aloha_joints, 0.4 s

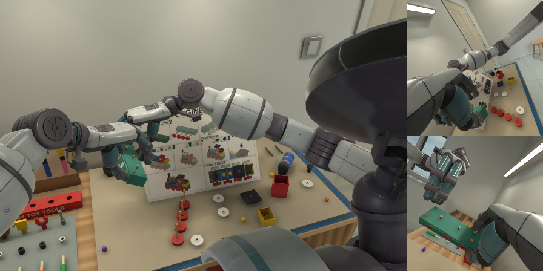R joints 98 12 -63 78 110 -53 -43, 739 274 243, -11 51 -85, 0 86 51, 45, tips 22 25 153, 34 90 154, 9 89 155. L joints 95 84 -57 123 118 -50 -30, 584 276 298, 12 -27 -96, -46 84 -29, 46, tips 21 -25 153, 34 -91 154, 9 -91 154. Torso joints 420. Base. Camera -66 326 822, 78 -28 -56, -33 -94 2
[1.657, 1.462, -1.002, 2.139, 2.064, -0.877, -0.527, 0.39, 0.021, -0.025, 0.153, 0.034, -0.091, 0.154, 0.009, -0.091, 0.154, 1.702, 0.209, -1.099, 1.354, 1.926, -0.932, -0.744, 0.37, 0.022, 0.025, 0.153, 0.034, 0.090, 0.154, 0.009, 0.089, 0.155, 0.420, 0.000, 0.000, 0.000]

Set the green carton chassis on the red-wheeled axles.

[1.565, 1.466, -0.975, 2.168, 2.448, -0.748, -0.866, 0.39, 0.021, -0.025, 0.153, 0.034, -0.091, 0.154, 0.009, -0.091, 0.154, 1.508, 0.342, -0.915, 1.556, 2.141, -0.973, -0.921, 0.25, 0.023, 0.036, 0.151, 0.033, 0.083, 0.154, 0.009, 0.083, 0.152, 0.418, 0.000, 0.000, 0.000]
